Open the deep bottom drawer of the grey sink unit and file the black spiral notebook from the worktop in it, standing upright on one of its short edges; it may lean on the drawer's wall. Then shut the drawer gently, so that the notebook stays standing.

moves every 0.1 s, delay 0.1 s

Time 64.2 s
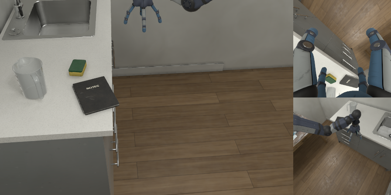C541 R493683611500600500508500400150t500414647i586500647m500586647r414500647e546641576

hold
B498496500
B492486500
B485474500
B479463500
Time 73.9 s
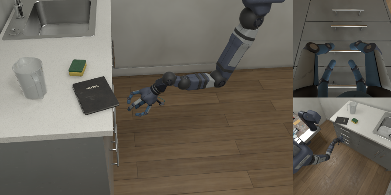C541 R481778551430571494457450425059t500462647i537500646m500537646r463500646e588745571

R500525500e501521501
R500522500e501521500
R500521500e500521500
R500521500e500521500
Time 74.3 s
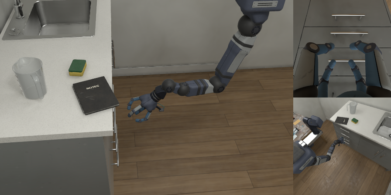C541 R481790551430571494457450425059t500462647i537500646m500537646r463500646e589754571

R500521500e500521500
R500521500e500521500
R500519500e500521500
R500520500e500521500
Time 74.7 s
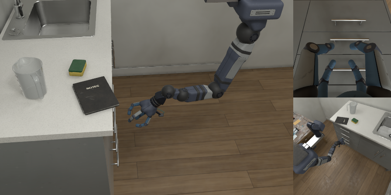C541 R481798552430571494457450425059t500462647i537500646m500537646r463500646e589764571

R500522500e500521500
R500521500e500521500
R500520500e500521500
R500521500e500521500
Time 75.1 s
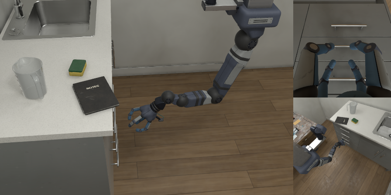C541 R481809552430571494457450425059t500462647i537500646m500537646r463500646e589773571

R500520500e500521500
R500521500e500521500
R500521500e500521500
R500521500e500521500
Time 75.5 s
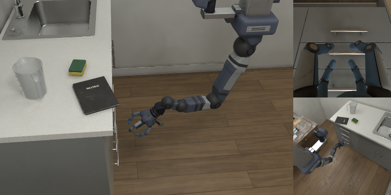C541 R481817551430571494457450425059t500462647i537500646m500537646r463500646e588782571

R500521500e501521500
R500521500e500521500
R500520500e500521500
R500521500e500521500
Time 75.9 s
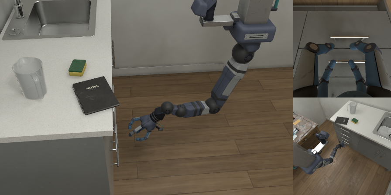C541 R481827552430571494457450425059t500462647i537500646m500537646r463500646e589792571

R500521500e500521500
R500521500e500521500
R500520500e500521500
R500517500e500521500
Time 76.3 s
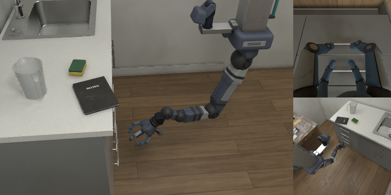C541 R481836552430571494457450425059t500462647i537500646m500537646r463500646e588801571

R500513500e499519499
R500509500e500512500
R500505500e500505500
hold
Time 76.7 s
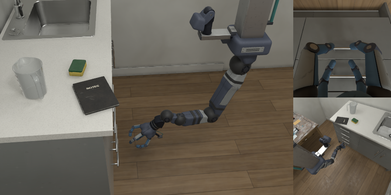C541 R481840552430571493457450425059t500462647i537500646m500537646r463500646e588807571

hold
hold
R495503499t500503500i498500500m500498500r502500500
R487506498t500505500i496500500m500496500r504500500
R476510496
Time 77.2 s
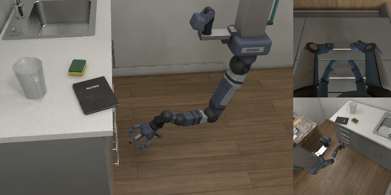C541 R479841551430571494457450425058t500463647i537500646m500537646r463500646e586806570

R467513495t500505500i496500500m500496500r504500500
R462516495t500505500i496500500m500496500r504500500
R463517496t500505500i496500500m500496500r504500500
R469517497t500505500i496500500m500496500r504500500
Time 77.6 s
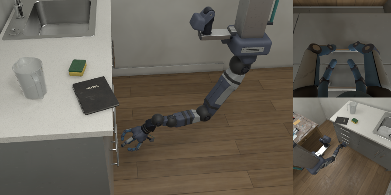C541 R463848549430571494456450425045t500471646i532500646m500532646r468500646e572799568

R477516497t500505500i496500500m500496500r504500500
R484514498t500505500i496500500m500496500r504500500
R489510499t500505500i496500500m500496500r504500500
R495505500t500505500i496500500m500496500r504500500
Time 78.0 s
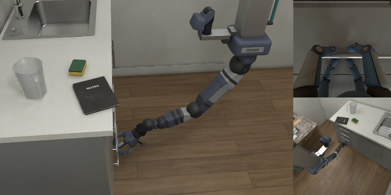C541 R455854548430571494457450425036t500476646i528500646m500528646r472500646e561791566

Rt500505500i496500500m500496500r504500500
Rt500505500i496500500m500496500r504500500
Rt500505500i496500500m500496500r504500500
Rt500505500i496500500m500496500r504500500
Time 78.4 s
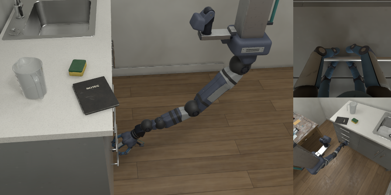C541 R454854548430571494457450425026t500482647i523500646m500523646r477500646e561790566

Rt500505500i496500500m500496500r504500500
Rt500505500i496500500m500496500r504500500
Rt500505500i496500500m500495500r505500500
Rt500505500i495500500m500495500r505500500
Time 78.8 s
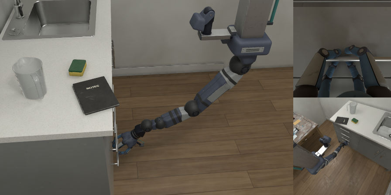C541 R454854548430571494457450425015t500488647i519500646m500519646r481500646e561790566

Rt500505500i495500500m500495500r505500500
Rt500505500i495500500m500495500r505500500
Rt500500499i495500500m500495500r505500500
Rt500499499i495500500m500495500r505500500
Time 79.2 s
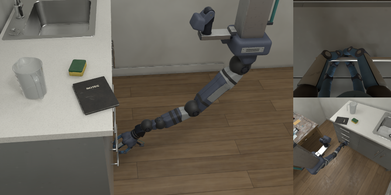C541 R454855548430571494456450425005t500492647i514500647m500514647r486500647e561790566

Ri495500500m500495500r505500500
R503500500i494500500m500495500r506500500
R508500501i494500499m500494499r506500499
R512500501i497500499m500497499r503500499
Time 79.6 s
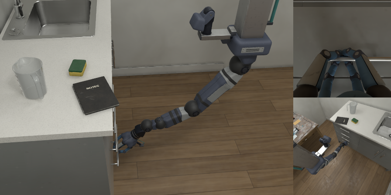C541 R455854548430571493457450425004t500490647i510500648m500510648r489500648e563792566

R517501501500500500500t500509495i486500491m501484490r516499490
R524502502t500517489i475500482m501472480r528499480
R533503503t500523484i468500474m502463471r537498471
R544502504t500521486i469499476
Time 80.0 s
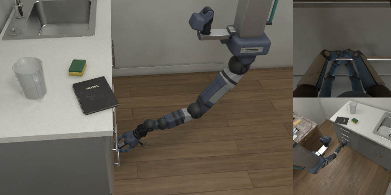C541 R459854549429570493457450425002t500493645i507501646m498511648r489503648e571798568

R550502504i470499477m502466474r534498474
R549501504t500519487r532499476
R548500504t500517489i474498481m501471480r528499480
R549500504t500518488i473498479m501470478r530499478
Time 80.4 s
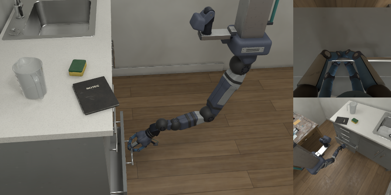C541 R480854551430571493457450425000t500494644i506502645m499508646r492501646e591808572

R551500504t500501499i494498497m501492496r507499496
R552501505t500509495i483498490m501481489r518499489
R551501505t500517488i473498479m501471478r529499478
R551501505t500520486i470499476m501468475r532499475
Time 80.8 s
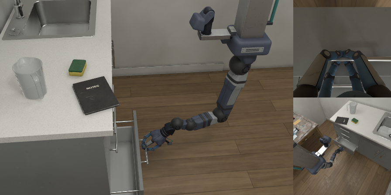C541 R501854552429570493457450425000t500492645i507501646m499509647r491501646e611812578

R551501505
R549501505t500519487i471498478r531500477
R546501504m501470477
R538501503t500517489i474498481m501472480r528500480
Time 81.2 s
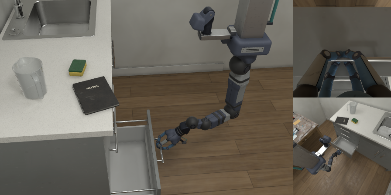C541 R524854554429570493457450425000t500493644i506502645m499508646r492500646e626811588

R530501503t500518488i473498479m501471478r530500478
R519500502t500513492i479498486m501478485r523500485
R512500501t500514492i478498485m501476484r524500484
Rt500513492i479498486m501478485r523500485
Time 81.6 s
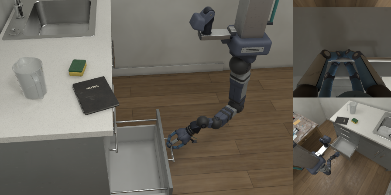C541 R533854555429571493457450425000t500493645i506502645m499508646r492500646e630810595

Rt500515490i476498483m501475482r526500482
Rt500517488i473499480m501472479r528500479
Rt500519486i471499477m501469476r531500476
R502500501t500514491i479498485m501477484r524500484
Rt500503499i494498497m501493496r507500496
Rt500495502i505499502m501504501r497500501
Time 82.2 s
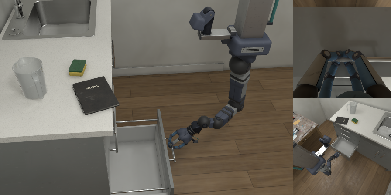C541 R533854555429571493457450425000t500493645i506502645m499508646r492500646e630810595

Rt500492501i508499501m501507500r493500500
Rt500489501i511499501m501509500r491499500
Rt500488501i512499500m501511500r488499500
Rt500488500i513499500m501513500r486499500
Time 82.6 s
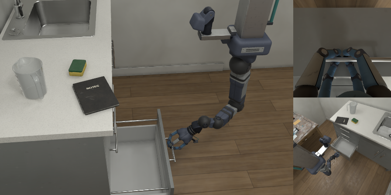C541 R534855556430571493457450425023t500480647i518500646m500519647r481500646e630810595

Rt500488500i513500500m500513500r487500500
Rt500488500i513500500m500512500r488500500
Rt500488500i513500500m500512500r489500500
Rt500491500i511500500m500510500r490500500
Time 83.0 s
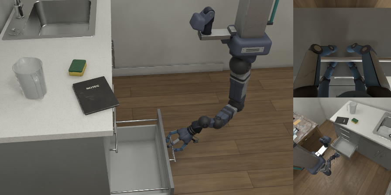C541 R534855556430571493457450425048t500467647i531500646m500531646r469500646e630810595

hold
hold
hold
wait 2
R501499500
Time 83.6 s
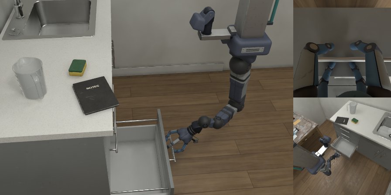C541 R534855556429571493457450425060t500462646i538500646m500538646r462500646e630810595

R505496500
R509491500
R513484501500500501500
R515477500499499502500
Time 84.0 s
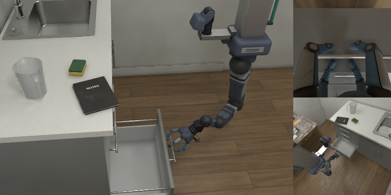C541 R538849556429570493458449425060t500462646i538500646m500538646r462500646e629809598

R509468496497497505500
R499460491495496508500
R489456486494497511500
R482457481495498513500
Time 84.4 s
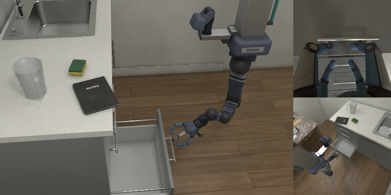C541 R538833552422561485467440427060t500462646i538500646m500538646r462500646e626809600

R477459479496499513500
R475461478497500512500
R473462478498501512500
R472462478498501512500
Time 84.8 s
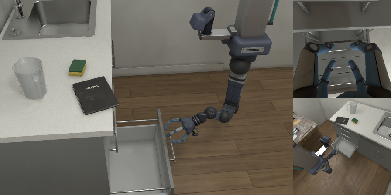C541 R527815542412544482480432430060t500462646i538500646m500538646r462500646e620812588

R473462478498501511500
R473462479499502510500
R473461479499502510500
R474461479499502509500
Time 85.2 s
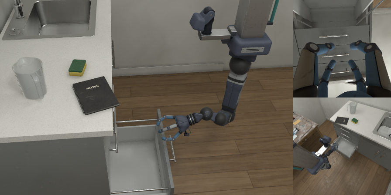C541 R513795532405528484490427432060t500462646i538500646m500538646r462500646e611811571

R475460480500502508500
R476459479500502508500
R477459479500503507500
R478459480500503507500
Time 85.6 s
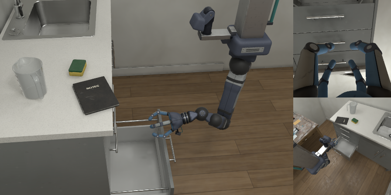C541 R503779524403519487495427432060t500462646i538500646m500538646r462500646e599806554

R478458480500502506500
R479457480500502505500
R480456480501503505500
R481456480501503505500
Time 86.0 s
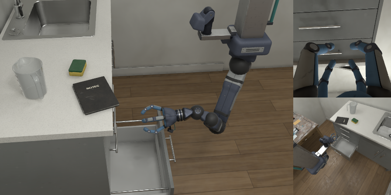C541 R492757514401509492499427432060t500462646i538500646m500538646r462500646e588796538

R482456481501503505500
R482456482501503504500
R482455483501503504500
R483454483501502504500
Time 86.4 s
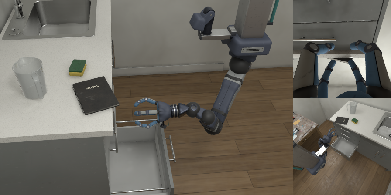C541 R485740507400504496500428431060t500462646i538500646m500538646r462500646e580781525

R485457485501502503500
R487462487501502502500
R491472491501501502500
R495483495
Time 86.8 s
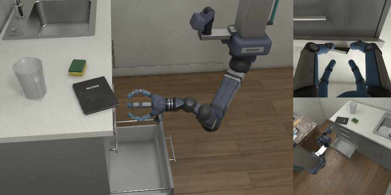C541 R479722501400500499501429429060t500462646i538500646m500538646r462500646e574767518

R498493498
R500498499500500500500
hold
R500500500
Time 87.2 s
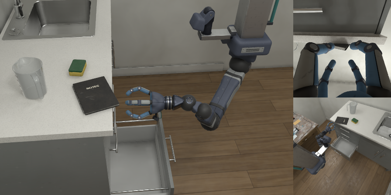C541 R479721501400500499501429429060t500462646i538500646m500538646r462500646e573765517

R499500500t500501500i499500500m500499500r501500500
R495500500t500505500i496500500m500495500r504500500
R491500500
R485499500t500505500i496500500r504500500
R480499499t500505500i496500500m500495500r504500500
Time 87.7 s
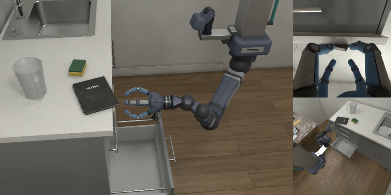C541 R476721501400500499501429429052t500466646i535500646m500534646r465500646e571764518

R479499499t500504500i496500500m500495500r504500500
R481500500t500505500i496500500r504500500
R485500500500500500500t500504500i496500500m500495500r504500500
R489500500t500504500i496500500m500495500r504500500
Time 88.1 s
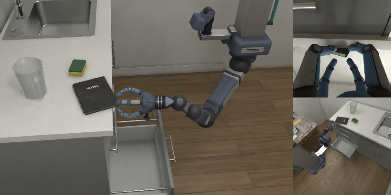C541 R467721500400500500500429429041t500472646i531500646m500529646r469500646e567762520

R494500500t500504500i496500500r504500500
Rt500504500i496500500m500495500r504500500
Rt500504500i496500500m500495500r504500500
Rt500504500i496500500m500495500r504500500
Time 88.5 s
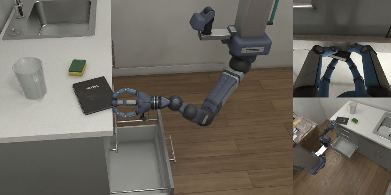C541 R465721500400500500500429429031t500477646i526500646m500524647r474500646e566761521

Rt500504500i496500500m500495500r504500500
Rt500504500i496500500m500495500r504500500
Rt500504500i495500500m500495500r504500500
R500499500t500499500m500497500r504500500
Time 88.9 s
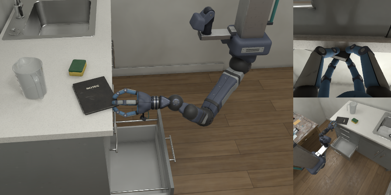C541 R465721500400500500500429429022t500481647i521500646m500519647r478500646e566761521

R500495500t500499500i495500500m500500499r505500500
R501490500i495500500r505500500
R502483500500500502500i500501500r505500500
R503477500500500504500r505500500
